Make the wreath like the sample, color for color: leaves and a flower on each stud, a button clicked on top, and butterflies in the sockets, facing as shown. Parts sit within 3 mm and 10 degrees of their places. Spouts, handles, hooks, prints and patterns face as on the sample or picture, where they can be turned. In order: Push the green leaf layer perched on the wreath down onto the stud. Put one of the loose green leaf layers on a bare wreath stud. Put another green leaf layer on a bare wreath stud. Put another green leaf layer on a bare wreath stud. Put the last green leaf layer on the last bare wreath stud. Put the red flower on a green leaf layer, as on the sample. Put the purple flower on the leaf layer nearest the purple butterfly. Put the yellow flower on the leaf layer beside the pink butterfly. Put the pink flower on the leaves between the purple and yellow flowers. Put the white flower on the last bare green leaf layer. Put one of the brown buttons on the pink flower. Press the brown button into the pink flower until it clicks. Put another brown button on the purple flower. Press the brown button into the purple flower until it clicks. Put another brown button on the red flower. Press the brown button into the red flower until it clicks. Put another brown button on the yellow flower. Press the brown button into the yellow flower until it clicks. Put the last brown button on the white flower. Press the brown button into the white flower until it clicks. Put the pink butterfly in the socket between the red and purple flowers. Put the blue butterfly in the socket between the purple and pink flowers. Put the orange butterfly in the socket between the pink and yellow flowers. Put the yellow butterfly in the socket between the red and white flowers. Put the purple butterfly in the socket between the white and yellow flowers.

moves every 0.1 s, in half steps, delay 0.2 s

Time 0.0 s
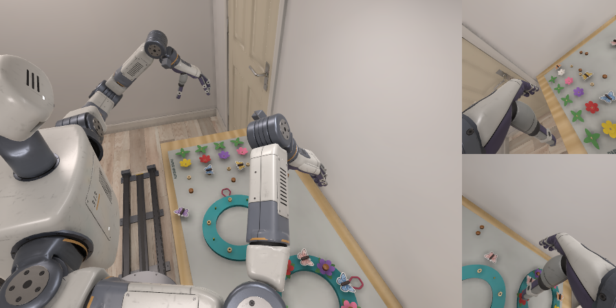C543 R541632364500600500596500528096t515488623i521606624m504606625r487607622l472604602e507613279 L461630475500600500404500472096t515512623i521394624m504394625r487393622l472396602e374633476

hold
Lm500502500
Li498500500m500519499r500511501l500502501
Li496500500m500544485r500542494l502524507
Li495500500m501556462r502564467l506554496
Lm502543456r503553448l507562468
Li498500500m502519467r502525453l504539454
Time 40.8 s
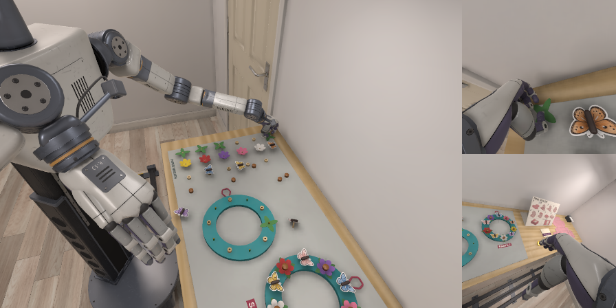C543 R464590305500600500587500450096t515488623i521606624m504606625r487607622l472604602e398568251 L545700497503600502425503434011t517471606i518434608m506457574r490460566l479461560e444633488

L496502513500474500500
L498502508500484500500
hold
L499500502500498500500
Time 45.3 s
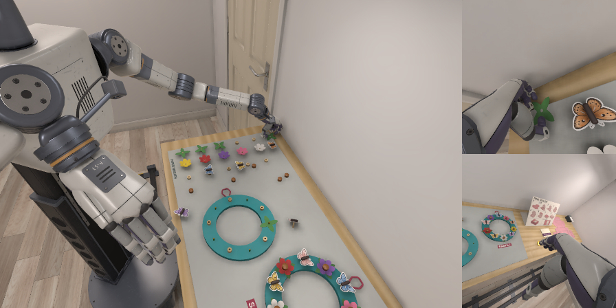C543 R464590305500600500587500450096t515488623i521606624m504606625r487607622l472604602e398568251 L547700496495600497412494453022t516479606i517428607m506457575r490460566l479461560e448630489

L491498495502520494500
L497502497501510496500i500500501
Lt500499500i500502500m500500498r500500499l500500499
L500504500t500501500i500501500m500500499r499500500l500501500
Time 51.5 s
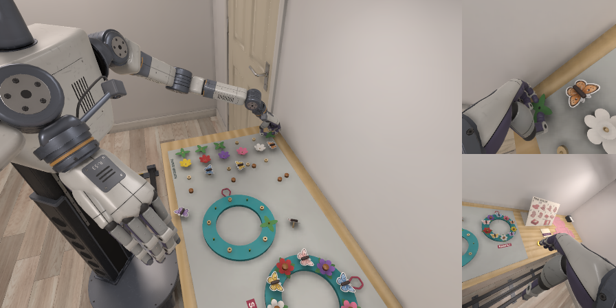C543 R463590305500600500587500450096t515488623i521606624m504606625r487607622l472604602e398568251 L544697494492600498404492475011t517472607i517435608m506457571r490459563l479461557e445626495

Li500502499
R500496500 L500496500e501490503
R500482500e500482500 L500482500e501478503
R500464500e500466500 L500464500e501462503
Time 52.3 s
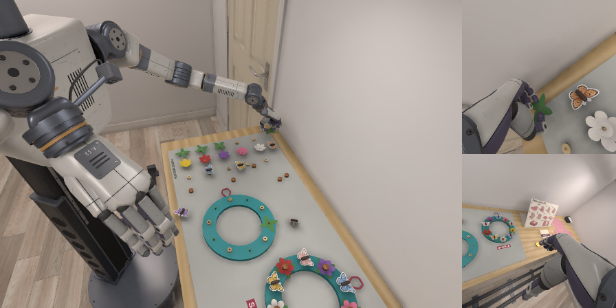C543 R464582305500600500587500450096t515488623i521606624m504606625r487607622l472604602e398562251 L544690494492600498404491474011t517472607i518435607m506457571r490459563l479461557e445620496

R500474500e496464499 L500472500e502464494
L500490500
hold
hold
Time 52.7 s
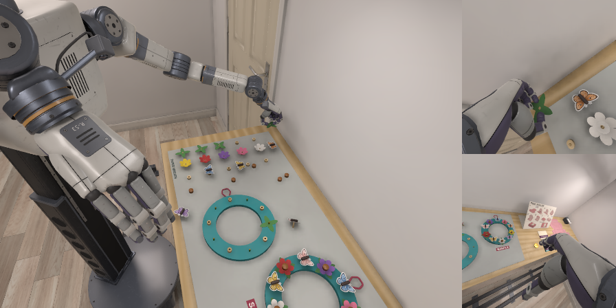C543 R464574305500600500587500450096t515488623i521606624m504606625r487607622l472604602e398553251 L544682494492600498404491475011t517472607i518435607m506457571r490459563l479461557e445611496

hold
hold
L492498474500502500500
L482496446500504500500
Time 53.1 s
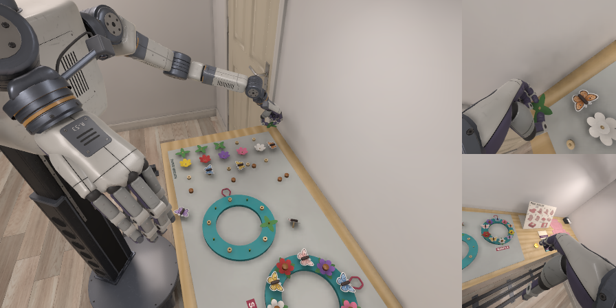C543 R464575305500600500587500450096t515488623i521606624m504606625r487607622l472604602e398553251 L544683494492600498404491475011t517472607i518435607m506457571r490459563l479461557e445610495

L471496415500510500500
L466494397501514498500
L463496385501518498500
L464496383499520497500
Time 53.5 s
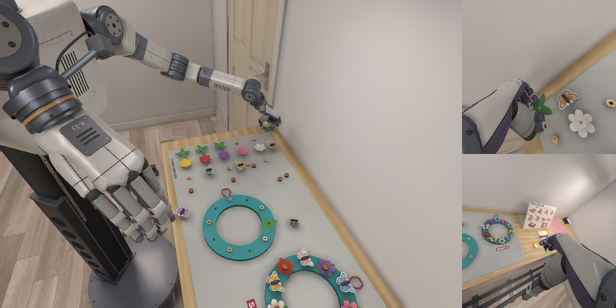C543 R464575305500600500587500450096t515488623i521606624m504606625r487607622l472604602e398553251 L540682483492600498403492479011t517472607i518435607m506457571r490459563l479461557e442612496

L462496383499524497500
L462496383499526497500
L464494383499526496500
L462496383499528497500
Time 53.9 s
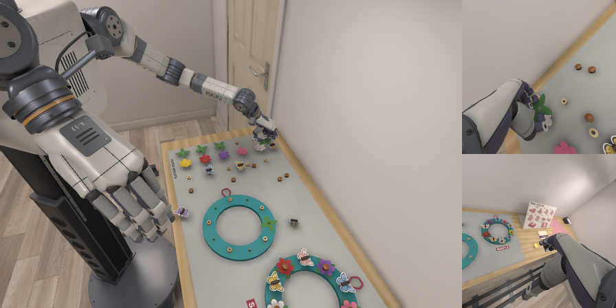C543 R464575305500600500587500450096t515488623i521606624m504606625r487607622l472604602e398553251 L533681460494600500400494493011t517472607i518435607m506457571r490459563l479461557e438616494

L460496382499528497500
L462494383499528497500
L463494385499526496500e509520467
L463494385499526496500
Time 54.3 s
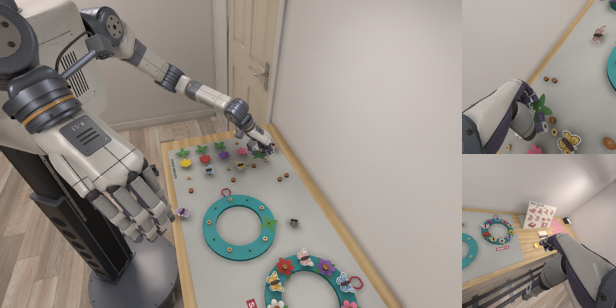C543 R464575305500600500587500450096t515488623i521606624m504606625r487607622l472604602e398553251 L527680439496600500401496509011t517472607i518435607m506457571r490459563l479461557e437621490

L463496385499524497500
L461500385498522499500
L465514388498520499500
L467530399499516497500
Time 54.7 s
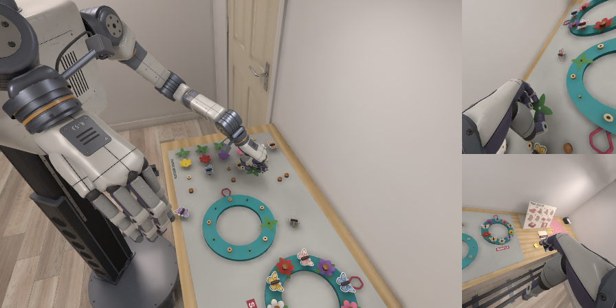C543 R464575305500600500587500450096t515488623i521606624m504606625r487607622l472604602e398553251 L519679414498600500404498528011t517472607i518435607m506457571r490459563l479461557e438625482

L478544432499512497500
L488548465501508498500
R499500502 L495536490
hold
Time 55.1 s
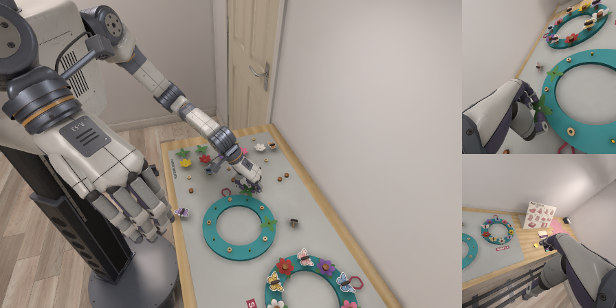C543 R464575304500600500587500450096t515488623i521606624m504606625r487607622l472604602e398553251 L513685397500600500408500538011t517472607i518435607m506457571r490459563l479461557e439631471

hold
hold
hold
L504522501
L506542500500502500500
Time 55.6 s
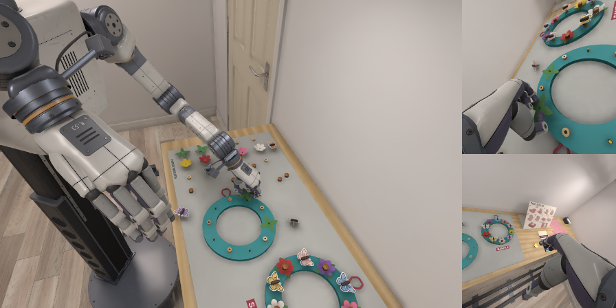C543 R464575305500600500587500450096t515488623i521606624m504606625r487607622l472604602e398553251 L513688396500600500408500539011t517472607i518435607m506457571r490459563l479461557e438632469

L504544499
L503530499
L500514500
L497506501
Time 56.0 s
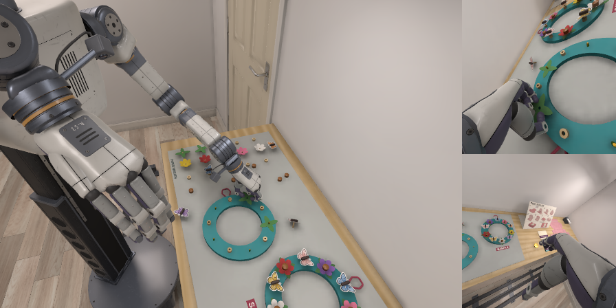C543 R464575305500600500587500450096t515488623i521606624m504606625r487607622l472604602e398553251 L514694396500600500408500540011t517472607i518435607m506457571r490459563l479461557e438633468

hold
L500500500
hold
Li500501500
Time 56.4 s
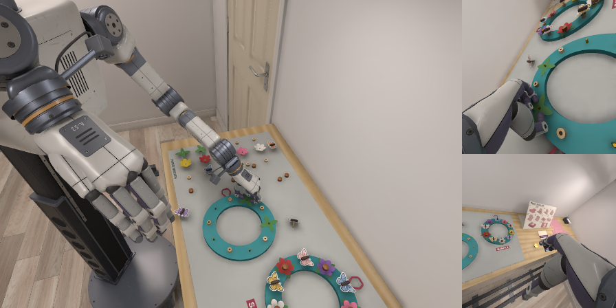C543 R464575305500600500587500450096t515488623i521606624m504606625r487607622l472604602e398553251 L514696396500600500408500540011t517472607i518435607m506457571r490459563l479461557e437633467

L500498500t500503500i499497500m500500501r500501501l500500501
L500496500t500506500i499493500m500500502r500500502l500500502
Lt500507500i499492500
L500486500m500500502r500500502l500500502
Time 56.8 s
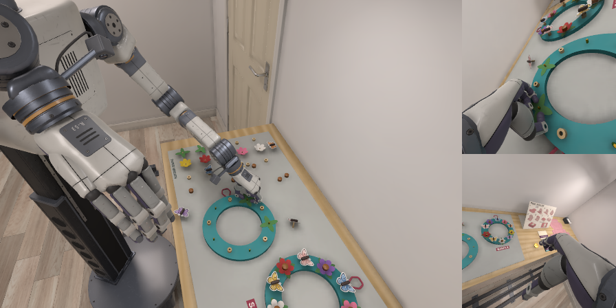C543 R464575305500600500587500450096t515488623i521606624m504606625r487607622l472604602e398553251 L514696396500600500408500540011t517472607i517435607m506457571r490459563l479461557e437633467

L500468500
L494452511
L481450527500498500500e494484544
L464460554500496500500
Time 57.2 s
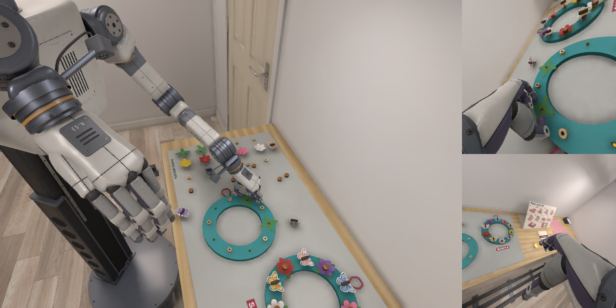C543 R464575305500600500587500450096t515488623i521606624m504606625r487607622l472604602e398553251 L514693396500600500408500540022t517479607i517427608m506457574r490460566l479461559e438633468

L448476576499494502500
L439488592499492502500
L438496596500490500500
L438500596500488500500
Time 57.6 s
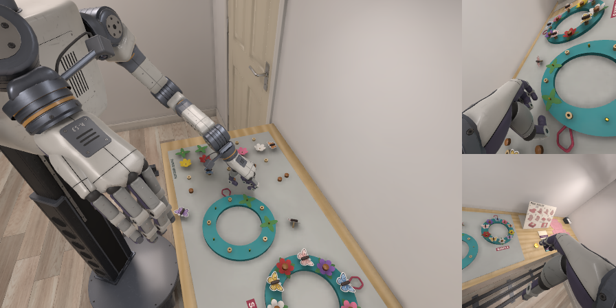C543 R464575305500600500587500450096t515488623i521606624m504606625r487607622l472604602e397553251 L508685405500600500407500538022t517479607i517427608m506457574r490460566l479461560e433629479

L436502593500488500500
L436502593500488500500
L436500595500488500500
L438500596500488500500
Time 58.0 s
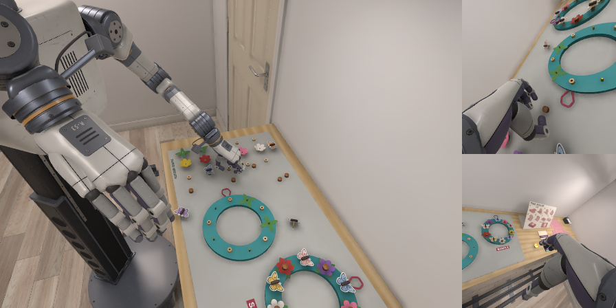C543 R464575305500600500587500450096t515488623i521606624m504606625r487607622l472604602e397553251 L495685424500600500405500531022t517479607i517427608m506457574r490460566l479461560e420621495

L438500596500488500500
L438502594501488503500e443428553
L436502593501488503500e442428544
L436504593502488501500e438430537
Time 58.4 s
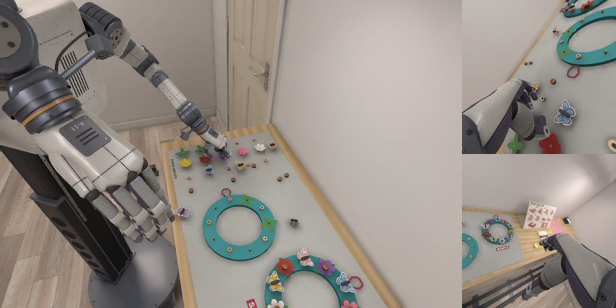C543 R464575305500600500587500450096t515488623i521606624m504606625r487607622l472604602e397553251 L484685440500600499403501524022t517479607i517427608m506457574r490460566l479461560e407609508

L439506592500490500500e433436525
L448514578500494500500e441454513
L460524559500496500500e455476502
L477522533e474496496
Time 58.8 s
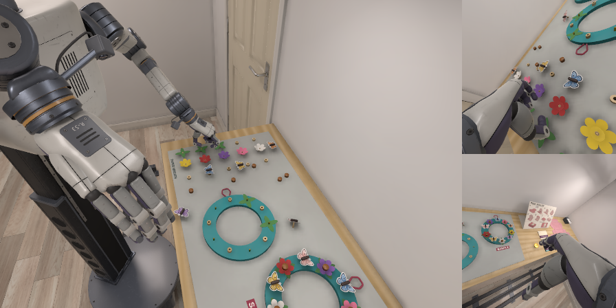C543 R464575305500600500587500450096t515488623i521606624m504606625r487607622l472604602e398553251 L470685460500600500401500515022t517479607i517427608m506457574r490460566l479461560e395595516

L491514514
hold
hold
hold
